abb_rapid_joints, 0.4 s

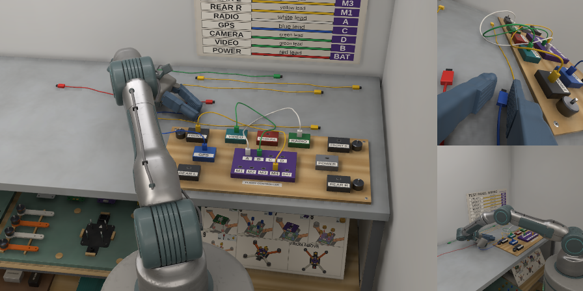R joints 0 69 55 -46 109 -45, 600 -171 799, -64 -68 -36, -75 66 9, 21. Torso joints 27. Base. Camera -881 94 1964, 74 -17 -65, -24 -97 -3
MoveAbsJ [0.1,68.5,55.1,-46.3,109.4,-45.3], vmax, fine, tool0;
g_MoveTo 20.6;
Set_torso [26.7];
Set_base [0.0,0.0,0.0];

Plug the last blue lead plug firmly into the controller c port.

MoveAbsJ [0.2,68.8,54.9,-45.9,109.3,-45.7], vmax, fine, tool0;
g_MoveTo 0.0;
Set_base [0.1,0.0,0.0];
